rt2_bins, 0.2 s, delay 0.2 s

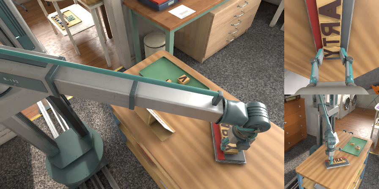R 718 595 44, 0 0 -100, 69 73 0, 49. Camera 764 205 761, -53 31 -79, 60 80 -9

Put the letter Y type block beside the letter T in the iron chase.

0 128 128 128 128 128 128 154
